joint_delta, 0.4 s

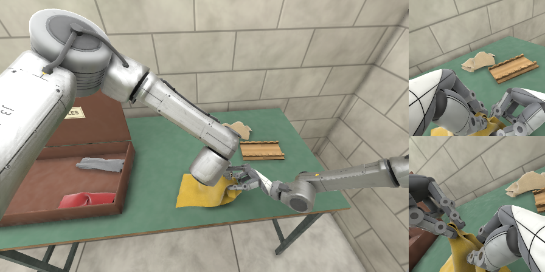R joints 50 68 -99 102 -105 -29 -113, 485 -152 909, -1 92 -39, 100 1 -1, 0, tips 17 42 135, 25 54 136, 9 54 136, -11 44 64. L joints 106 16 -108 106 -135 55 -42, 495 -139 968, -3 -31 -95, -100 8 0, 0, tips 17 -39 135, 27 -54 136, 7 -54 135, -11 -45 63. Torso joints 804. Base. Camera 135 -11 1509, 72 -9 -69, -12 -99 0

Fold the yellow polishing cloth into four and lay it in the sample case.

Rt503523491i497488495m496488493r500502497 L500500500500500500500528t498514499i500477500m500483500r500501506
